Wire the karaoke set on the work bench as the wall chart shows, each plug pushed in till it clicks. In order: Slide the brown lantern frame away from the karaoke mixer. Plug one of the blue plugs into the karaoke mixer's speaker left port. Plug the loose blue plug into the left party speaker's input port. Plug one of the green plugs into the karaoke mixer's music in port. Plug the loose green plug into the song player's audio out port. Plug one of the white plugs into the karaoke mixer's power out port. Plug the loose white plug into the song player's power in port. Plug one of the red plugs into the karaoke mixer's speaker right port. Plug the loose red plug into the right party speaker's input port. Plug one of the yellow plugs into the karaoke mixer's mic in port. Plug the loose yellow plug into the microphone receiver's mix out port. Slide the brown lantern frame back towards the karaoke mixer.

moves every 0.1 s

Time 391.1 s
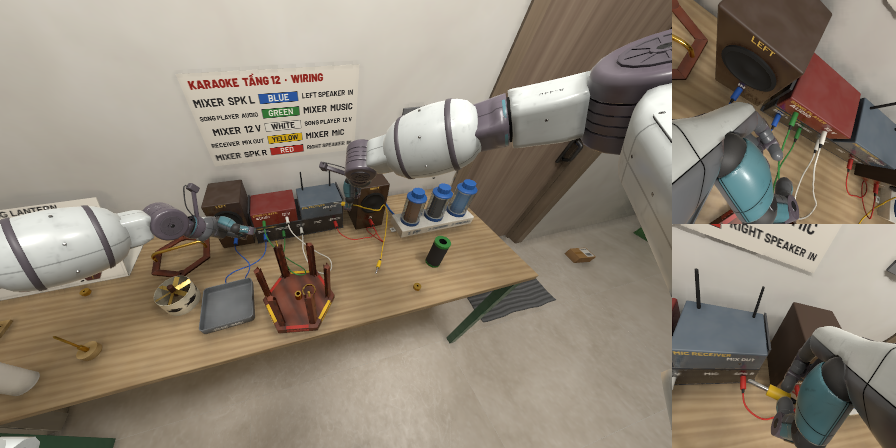C545 R511632403488599493529510595002t525540633i528567636m509556579e600523329 L432637376590541513541429442015t524466633i526417635m509446593e336560261 E500545

R478525498498520500500e465518517
R479525497498520500500e466519515
R479525497497520500500e465520513
R478524498497519500500e465520511
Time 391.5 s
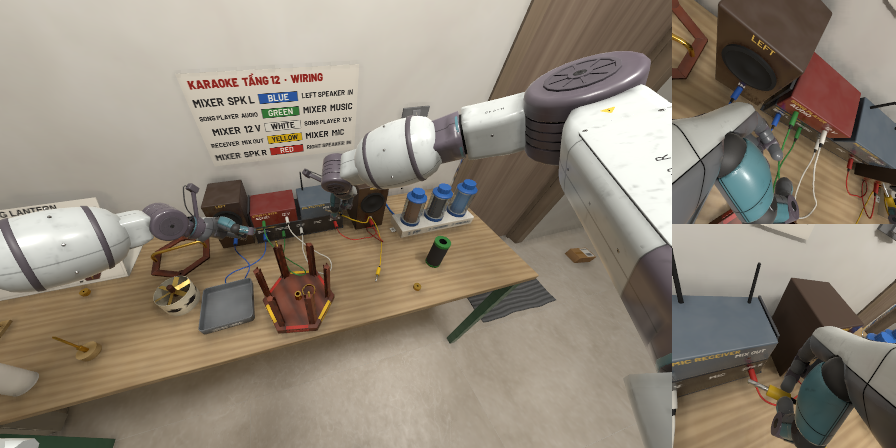C545 R501642402485599493554514583002t525540633i528567636m509556579e586531335 L432637376590541513541429442015t524466633i526417635m509446593e336560261 E500545

R478524498498519500500e465521510
R478526497498519500500e466524509
R479525497498520500500e471532507
R481524498498520500500e476539504
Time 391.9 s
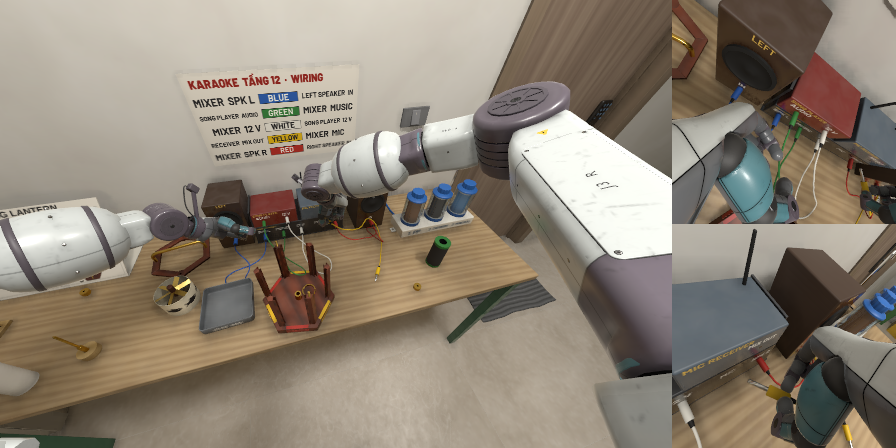C545 R493652401483598494574517565002t525540633i528567636m509556579e573541339 L433637376590541513540429442015t524467633i526417635m509446593e336560261 E500545

R484527495498519500500
R488529492499518501500
R494530489501517501500
R498533485502516500500
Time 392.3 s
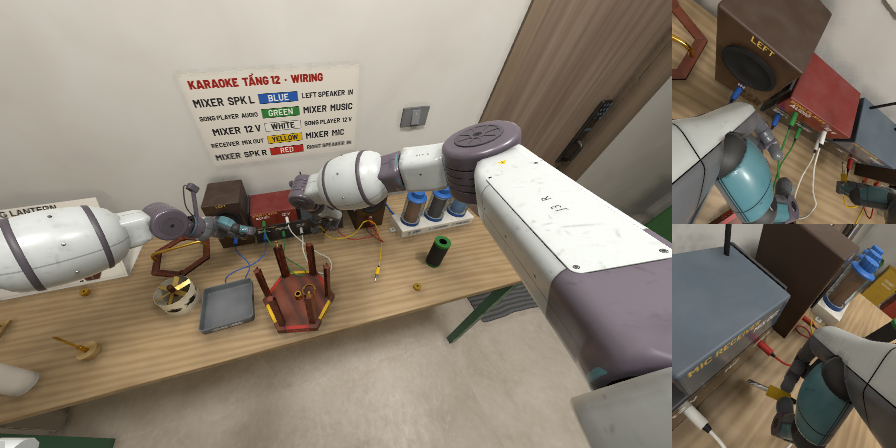C545 R487663398480598497588519543002t525540633i528567636m509556579e565554339 L432637376590541513541429442015t524466633i526417635m509446593e336560261 E500545

R501532484502516500500e497535496
R501527487502513500500e500533495
R502522490501510500500e500524496
R501511495501505500500e498509498
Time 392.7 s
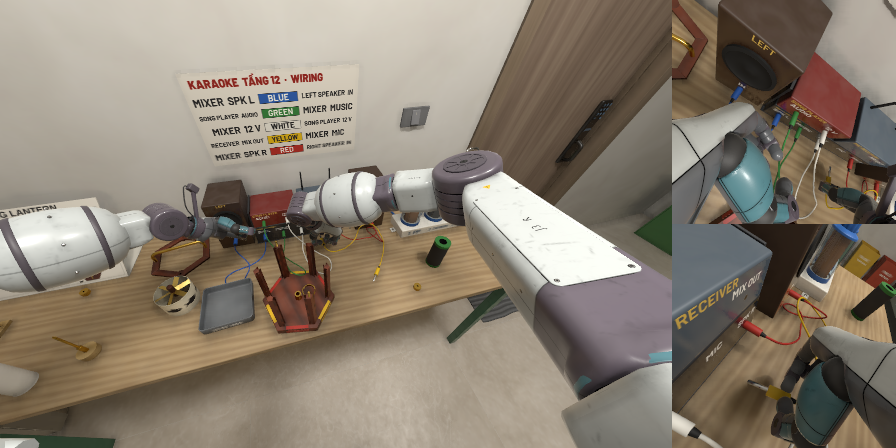C545 R488674393480598503595519527002t525540633i528567636m509556579e564566338 L432637376590541513541429442015t524466633i526417635m509446593e336560260 E500545

hold
hold
hold
R500501500
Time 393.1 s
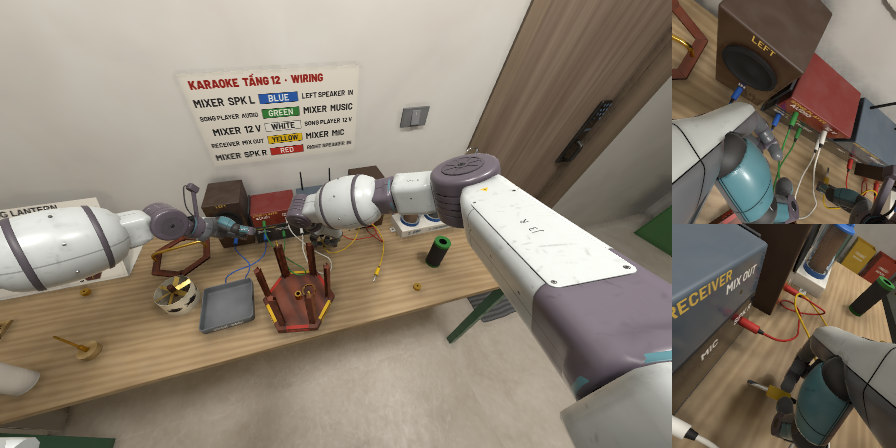C545 R488676393480598504595519525002t525540633i528567636m509556579e564567338 L432637376590541513541429442015t524466633i526417635m509446593e336560261 E500545

hold
hold
L502499500
hold
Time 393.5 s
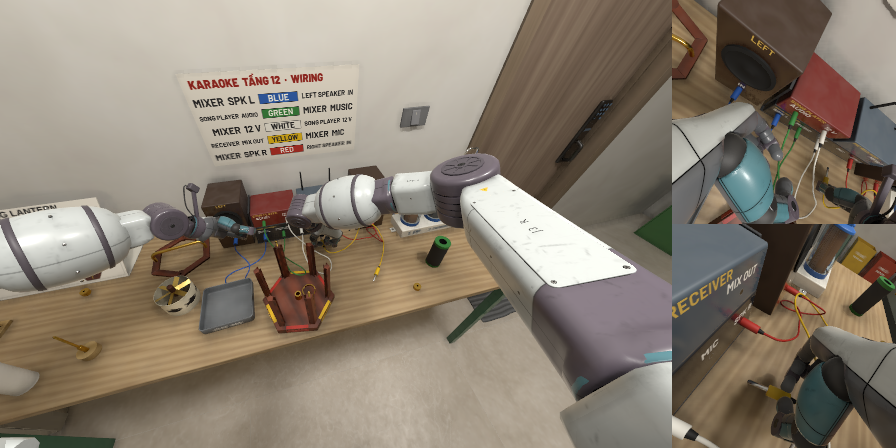C545 R488676393480598504595519525002t525540633i528567636m509556579e564567338 L433637376590541513540429442015t524467633i526417635m509446593e336560261 E500545

hold
hold
R499500506501502501500
R497499514503503501500
R496499521504503501500
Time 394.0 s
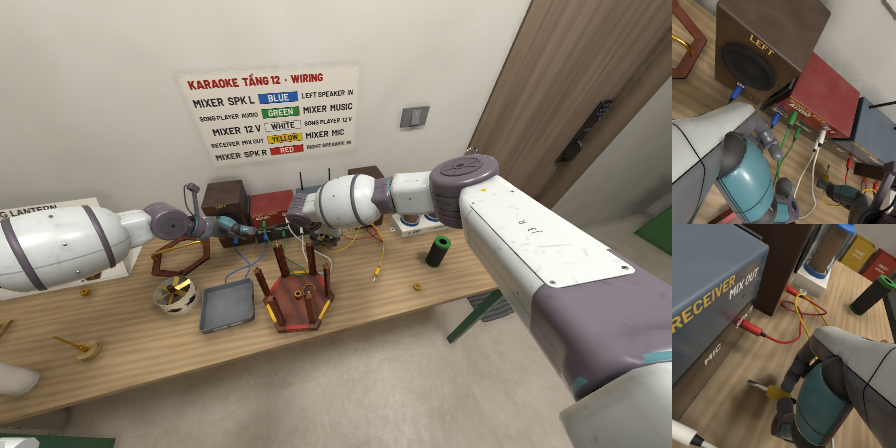C545 R488676395479598506595519523002t525540633i528567636m509556579e563568338 L433636376590541513541429442015t524466633i526417635m509446593e336560261 E500545

R494499523505503501500
R496499521
R496500516502502501500e490500501
R498500509 L500500500
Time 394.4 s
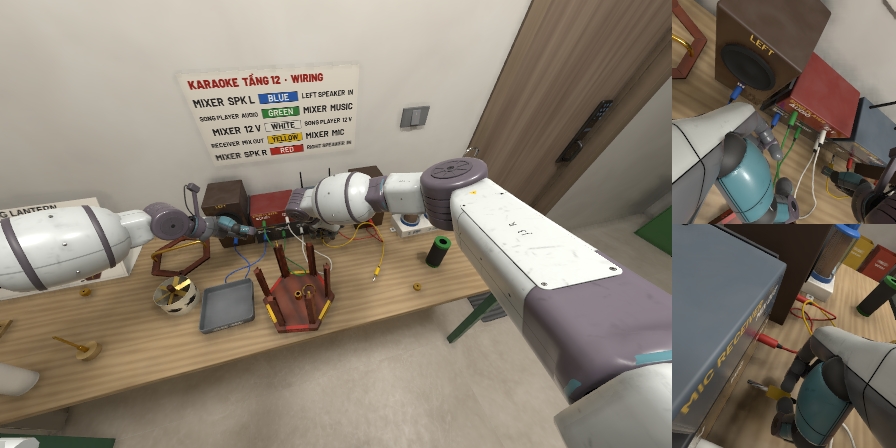C545 R486675403478597510596519521002t525540633i528567636m509556579e559569337 L433636376590541513541429442015t524466633i526417635m509446593e336560261 E500545

hold
hold
hold
hold
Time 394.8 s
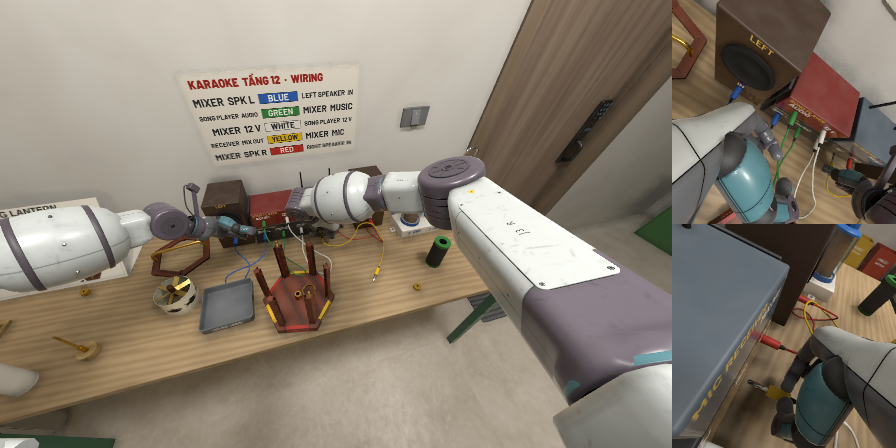C545 R485675404478597511596520521002t525540633i528567636m509556579e558568338 L433636376590541513541429442015t524466633i526417635m509446593e336560261 E500545

hold
R499500504501499500500
R498500508
R497500508501499500500
R497500506t501513496i504482486
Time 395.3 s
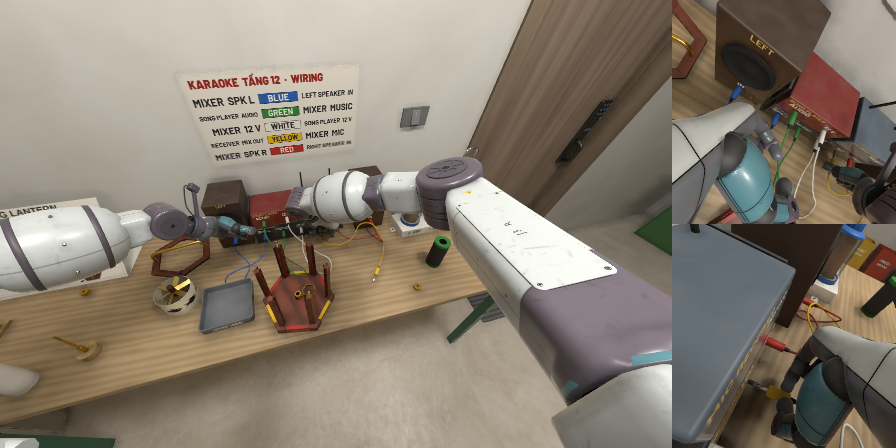C545 R485675406478597511596519522002t525540633i528567636m509556579e557569338 L433636376590541513541429442015t524467633i526417635m509446593e336560261 E500545

R498500505
R498500505
R499500503
hold
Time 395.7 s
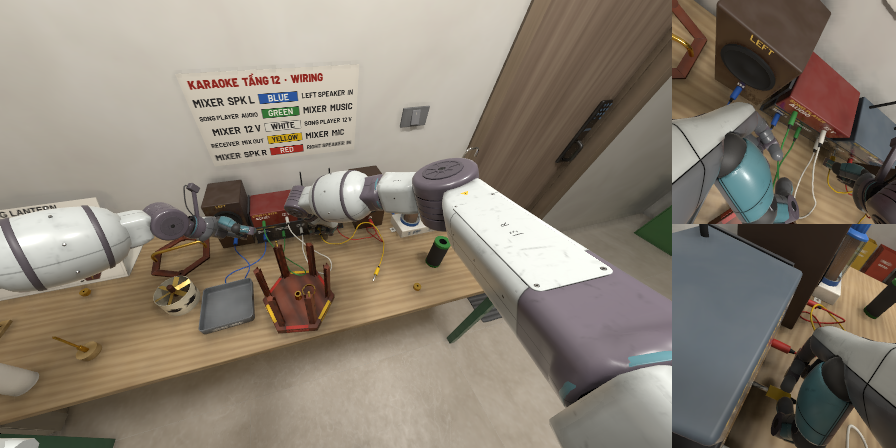C545 R484675408478597512596519522002t524540633i528567636m509556579e555569337 L433636376590541513541429442015t524467633i526417635m509446593e336560261 E500545

hold
hold
R499500504
R498500508
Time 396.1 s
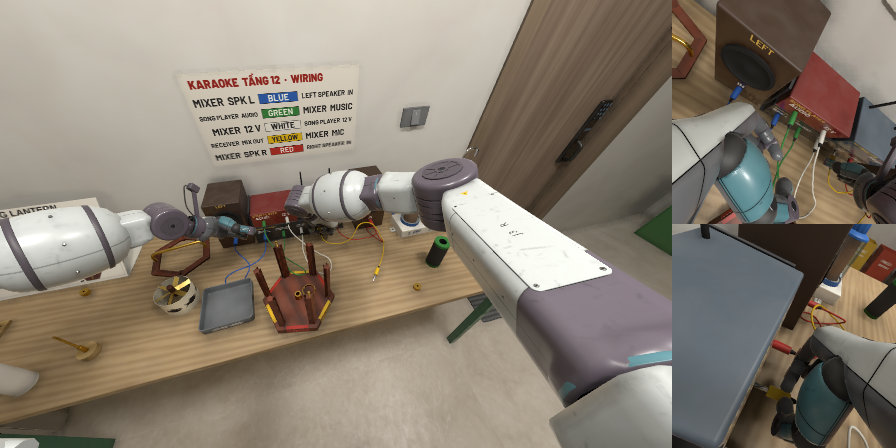C545 R484675409478597512596519522002t524540633i528567636m509556579e555569338 L433636376590541513541429442015t524466633i526417635m509446593e336560261 E500545

R497500511
R497500512
R497501512
R497500513
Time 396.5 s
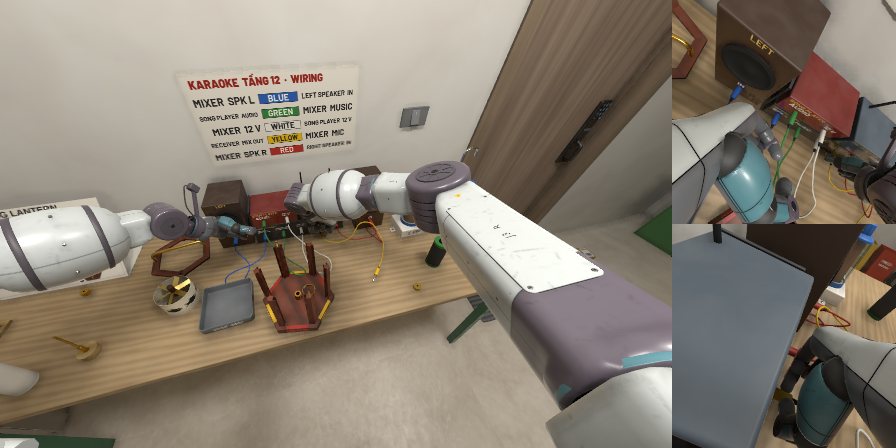C545 R483675413478597512596519522001t522540633i528567636m509556579e552571338 L433636376590541513541430442015t524467633i526417635m509446593e336560261 E500545

R496500514
R496500513
R497500510
Rt505515493i503485491
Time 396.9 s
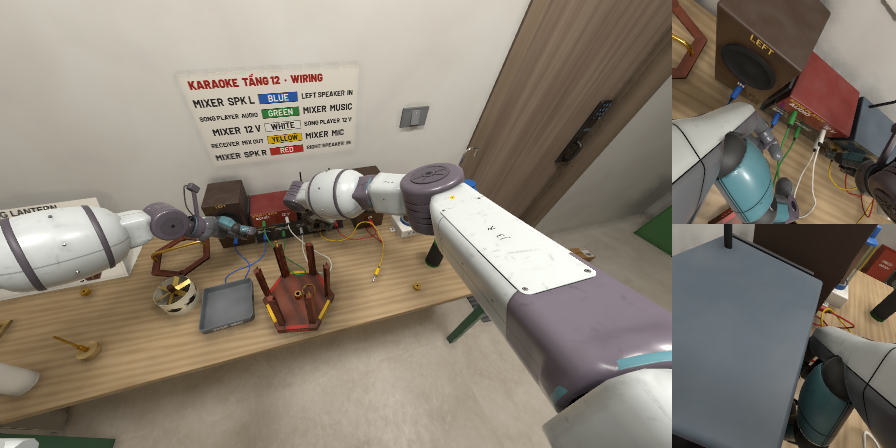C545 R482675416478597512596519522001t520540633i528567636m509556579e549571338 L433636376590541513541430442015t524467633i526417635m509446593e336560261 E500545

hold
hold
hold
R499501508
R498501509
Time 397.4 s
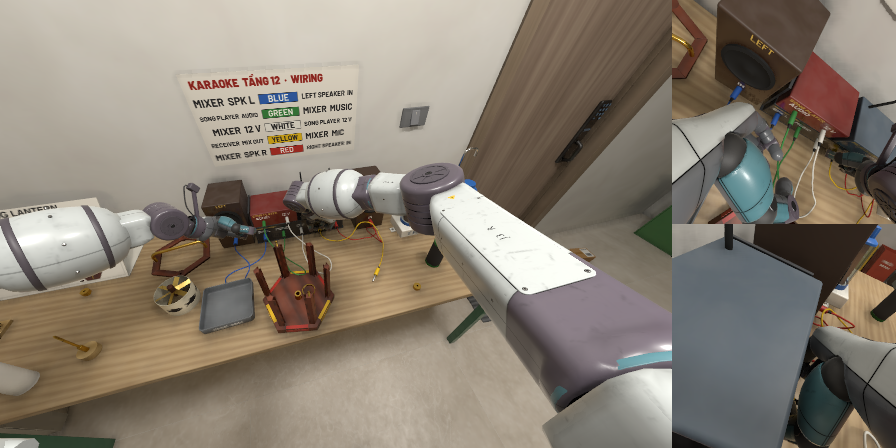C545 R482675416478597512596519522001t520540633i527567636m509556579e549571338 L433636376590541513541430442015t524466633i526417635m509446593e336560261 E500545

hold
hold
hold
R499501506t506511495i503488492
R499500504t505509497i502490494e497496500
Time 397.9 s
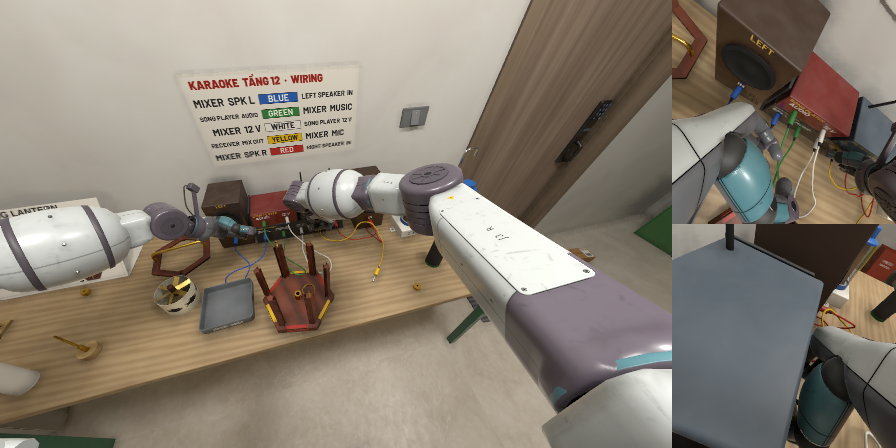C545 R482675416478597512596519522001t520541633i528567636m509556579e549572338 L433636376590541513541430442015t524466633i526417635m509446593e336560262 E500545

R500500502t505507497i501492495
R500500500t505506498i499493496
R500501498t504505498i501494496
R501501497t503505499
